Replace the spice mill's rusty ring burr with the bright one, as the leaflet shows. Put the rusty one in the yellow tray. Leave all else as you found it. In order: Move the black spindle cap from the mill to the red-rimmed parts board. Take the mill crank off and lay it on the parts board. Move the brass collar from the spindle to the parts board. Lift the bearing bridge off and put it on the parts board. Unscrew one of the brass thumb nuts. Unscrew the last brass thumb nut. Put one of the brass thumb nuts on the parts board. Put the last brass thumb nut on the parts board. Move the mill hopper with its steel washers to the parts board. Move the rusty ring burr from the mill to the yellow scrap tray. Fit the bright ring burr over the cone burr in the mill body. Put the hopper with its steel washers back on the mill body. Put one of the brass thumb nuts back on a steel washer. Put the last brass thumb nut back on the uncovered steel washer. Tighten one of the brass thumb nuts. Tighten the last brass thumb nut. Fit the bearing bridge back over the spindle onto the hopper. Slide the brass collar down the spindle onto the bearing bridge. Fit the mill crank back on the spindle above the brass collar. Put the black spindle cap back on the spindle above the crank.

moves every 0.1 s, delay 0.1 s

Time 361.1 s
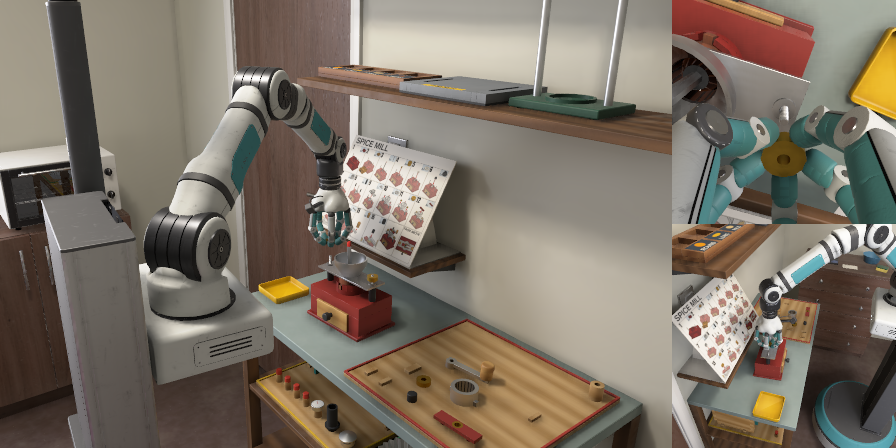C520 R500652637500600500492500600023t500481646i518495645m511516645r489516645l481494645e468542552

R502475495
R511468485
R520469475i482504490
R528479466
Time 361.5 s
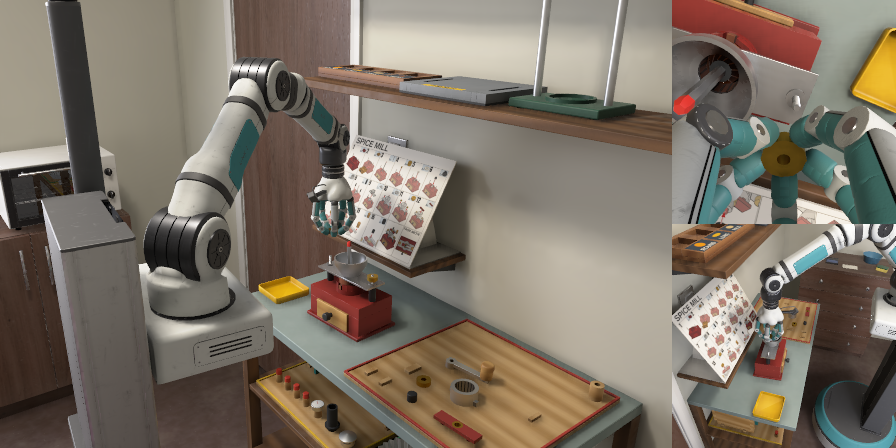C520 R504642633500600500492500600023t500481646i518495645m511516645r489516645l481494645e468537548

R532491461
R533497460
R533498460499501500500
R533499459
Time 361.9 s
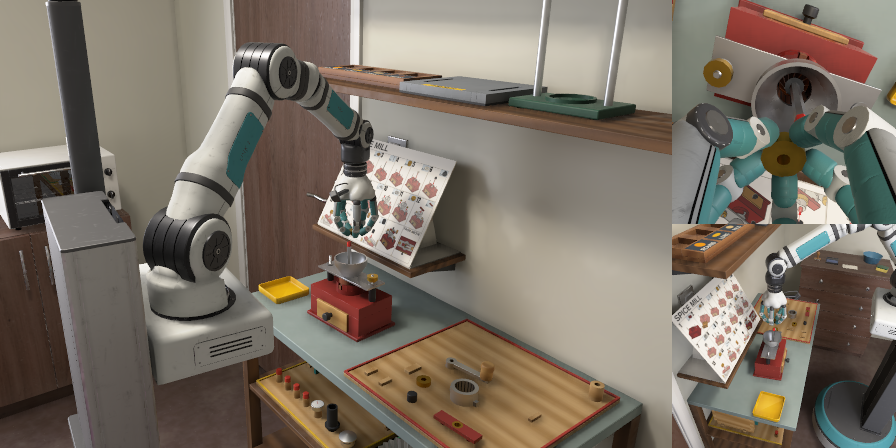C520 R518638617500600500492500600023t500481646i518494645m511516645r489516645l481494645e472530539

R534501459
R533504460
R533507460i482503490r510484490l516507491
R532512461
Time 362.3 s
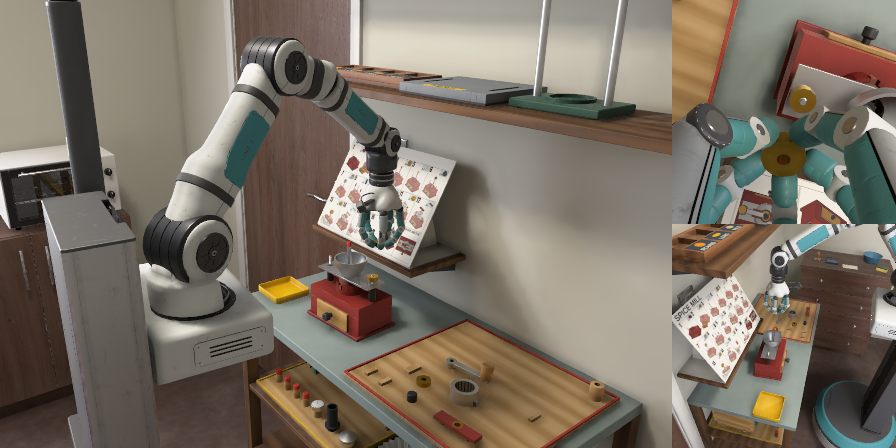C520 R533640600500600500493500600023t500481646i518494645m511516645r489516645l481494645e477527531

R531517462
R529523465
R527529467500501499500
R523534471
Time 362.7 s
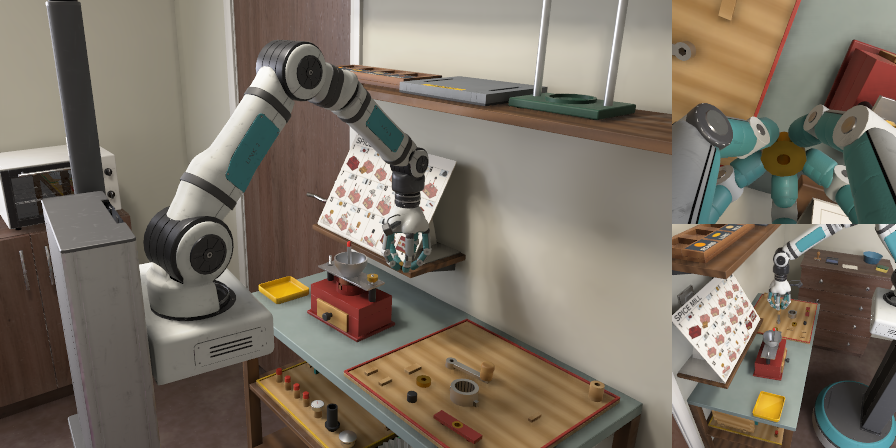C520 R547649584500600500493500600023t500481646i518494645m511516645r489516645l481494645e485528527

R519539475
R515544480
R512546485
R508548489
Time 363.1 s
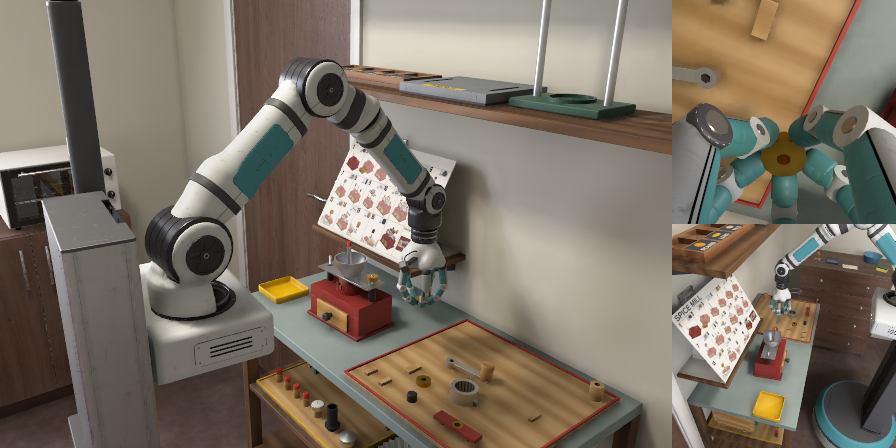C520 R555668574500600500494500600023t500481646i518494645m511516645r489516645l481494645e494535527

R505548492
R502545495m491486491r510484489
R500539498
R500530499501501500500
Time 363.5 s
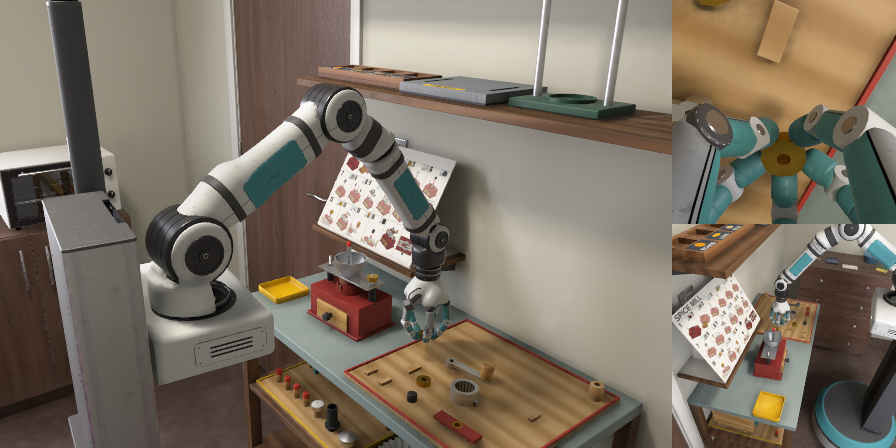C520 R557689572500600500494500600023t500481646i518494645m511516645r489516645l481494645e503548531

R499522499
R500514499
R499509498
hold
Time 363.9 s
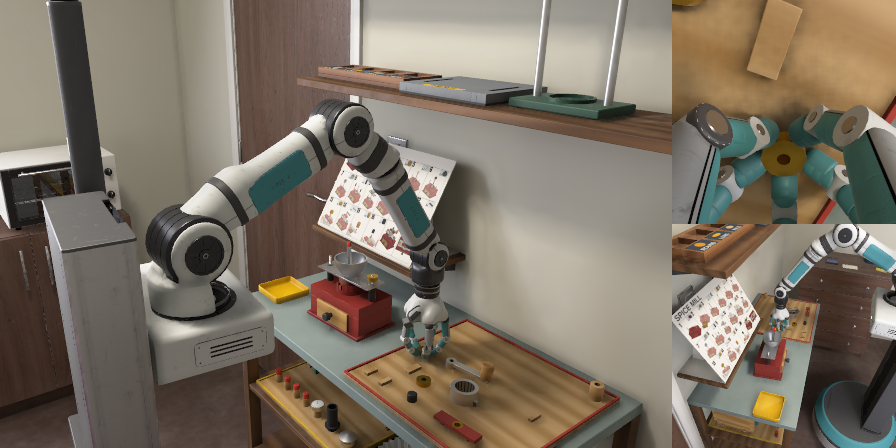C520 R557698572500600500495500600023t500481646i518494645m511515645r489516645l481494645e506555534

R500500499
hold
hold
Rt500510495i486503493m492490494r507487492l512504493
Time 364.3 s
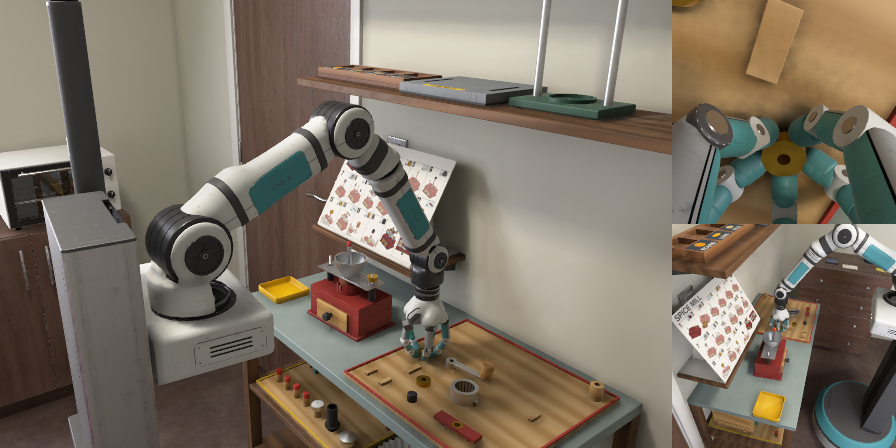C520 R557699572500600500495500600023t500481646i518494645m511515645r489516645l481494645e507556534

R500498499t500504498i495501498m497496498r503495498l504502498
Rt500499500i501500500m501500500r500501500l499500500
R499497499m501500500
Rt500499500m500500499r500501500
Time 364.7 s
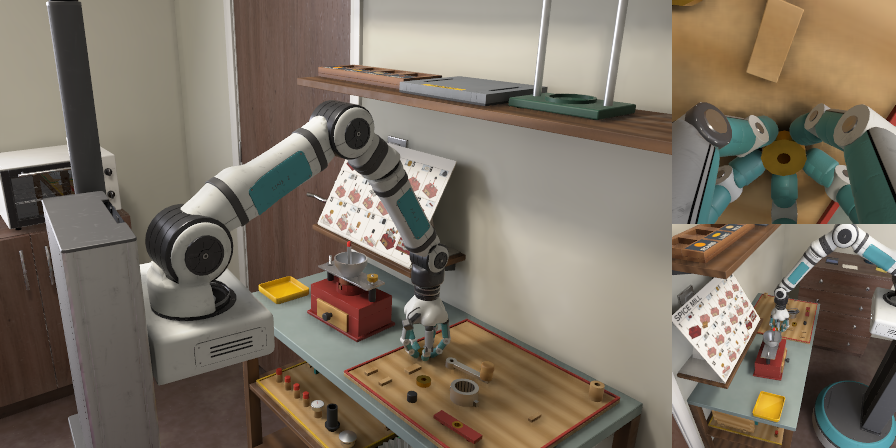C520 R557698572500600500495500600026t500479646i520493646m513517646r488518646l480494646e507556534

R499496499i500500499m500501499r499500499l499500499
R500486499500501500500t500497499i502499499m501502499r498502499l497499499
R499474499500503500500t500496499i504498499m502504499r497503499l496499499
R495461503500507500500m502503500r498503500l497499500
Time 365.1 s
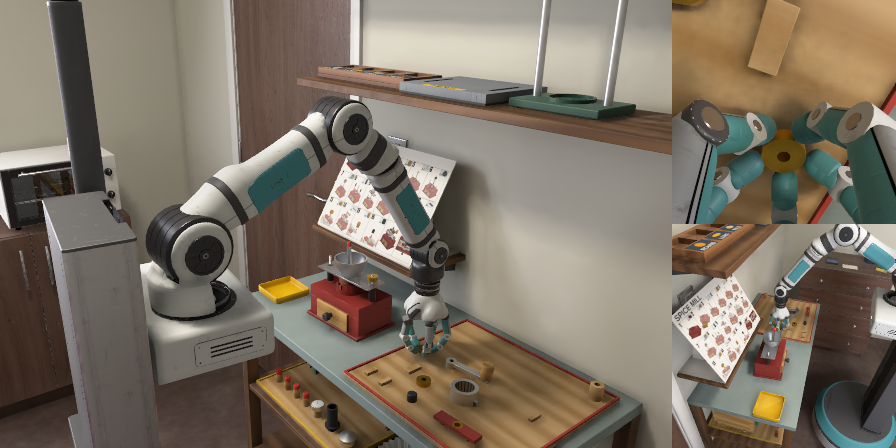C520 R558694572500600500496500600029t500477646i521493645m513518645r487519645l478493645e506554533

R490453509500510500500t500497501i503499501m502503501r498502501l497499501
R486456515500513500500t500498501i502500502l498499502
R482464519500514500500i502500501m501502501r499501501
R476469525500514501500i501500501m501501501r499501501l499499501
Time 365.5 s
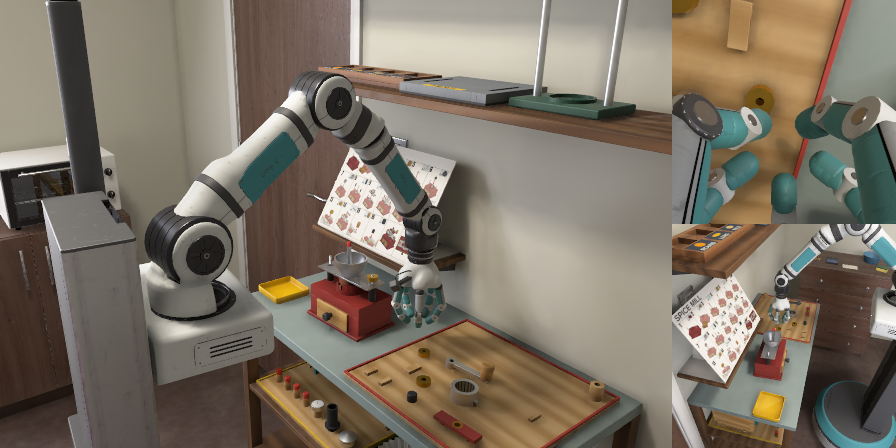C520 R552676577501600500513500599036t500473646i525492646m515521646r485521646l475492646e498542531

R472470530500515501500m501501501
R470470532500514500500t500499500l499500500
R469470533500514500500
R469470532500514501500
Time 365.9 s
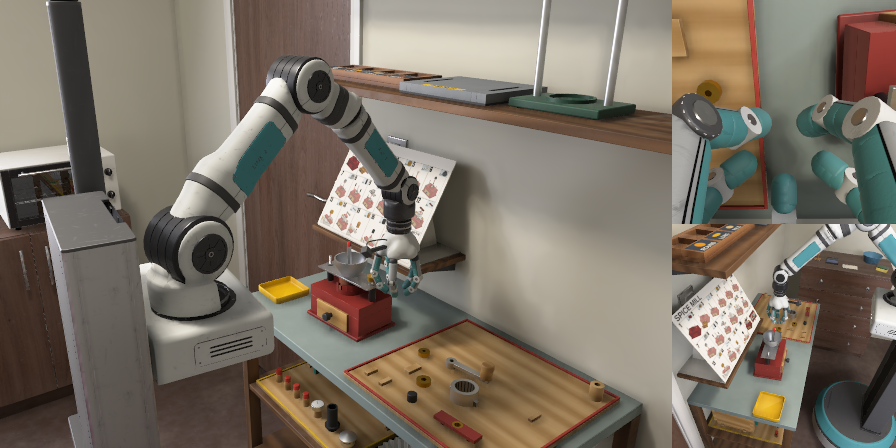C520 R540663591501600500534500594039t500473646i526491647m516522647r484522647l474492646e488535533

R471471531500513501500
R477476525500510500500
R484484517500507500500
R492491508501504500500
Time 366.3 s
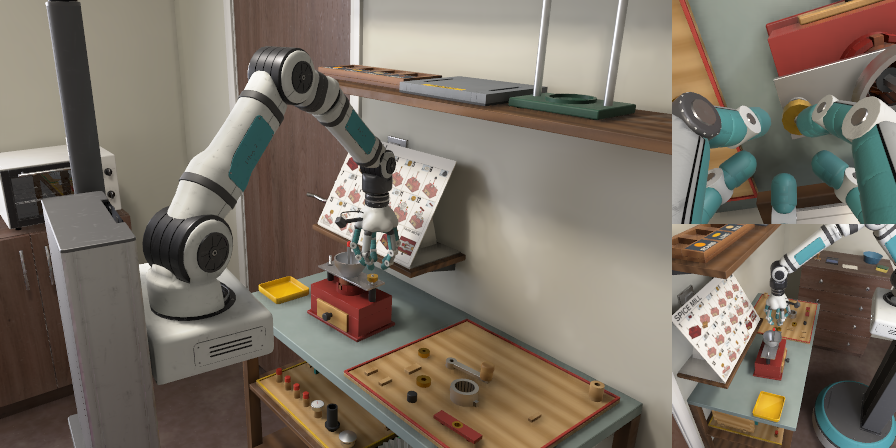C520 R528651605501600499551500586039t500472646i526491647m516522647r484522647l474492646e479531536

hold
hold
hold
R499507499
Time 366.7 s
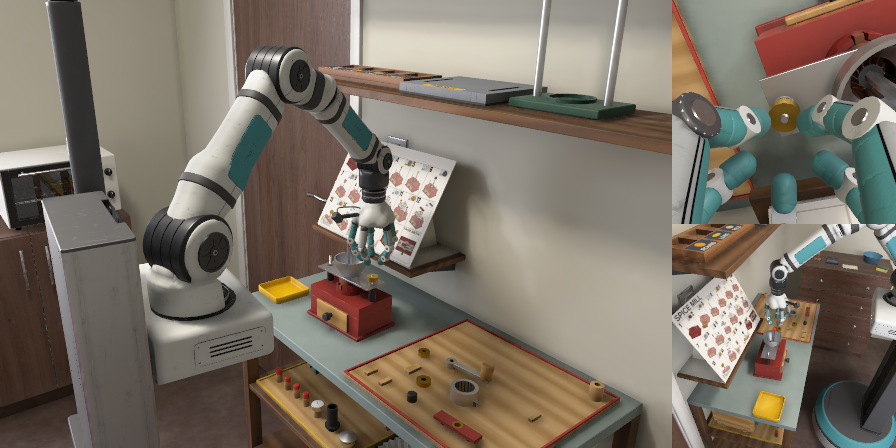C520 R528651605501600500552500585039t500472646i526491647m516522647r484522647l474492646e478531536

R499516499
R500521499
R500521499
R500516499
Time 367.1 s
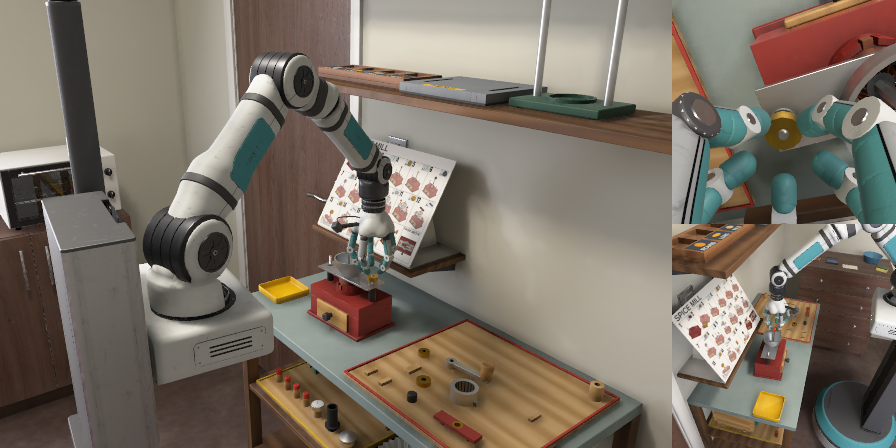C520 R527658606500600500552500585039t500472646i526491647m516522647r484522647l474492646e480534538

R499510499
R499506498
R500505498
R500503498
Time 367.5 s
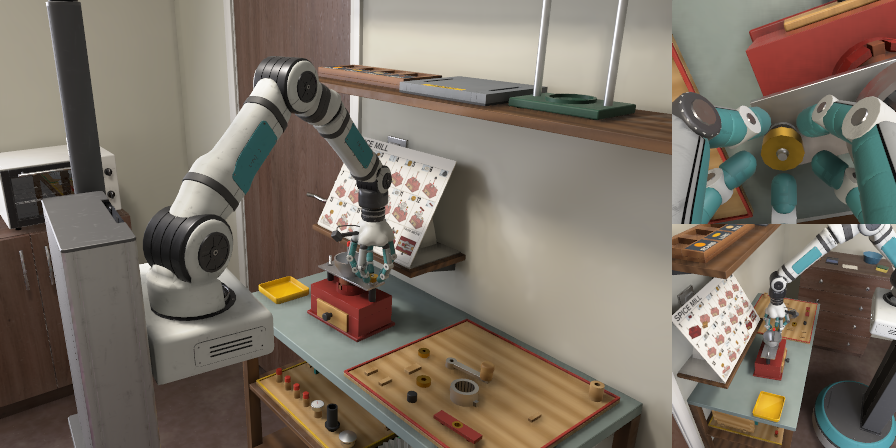C520 R528663606500600500552500585039t500472646i526491647m516522647r484522647l474492646e481537541

hold
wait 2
R500499499t500503500i496501500m498497500r502497500l503501500
Rt500504500i495502500m497496500r503496500l504501500
Rt500504500i495502500m497496500l504501500
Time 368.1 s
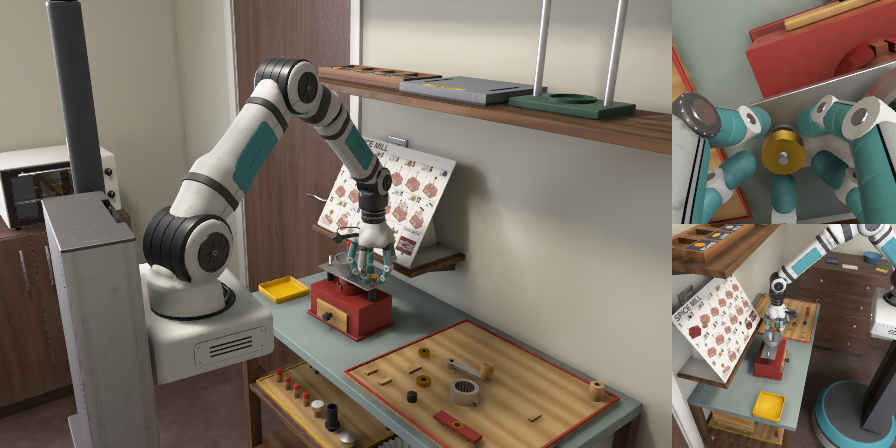C520 R528664606501600500552500585038t500473646i525492647m516522647r484522647l474492646e481537541

Rt500504500i495502500m497496500r503496500l505501500
Rt500504500m498497500l504501500
Rt500501500i497501499m498497499r502497499l503501499
Rt500505497i491503495m495492495r506492495l508503496
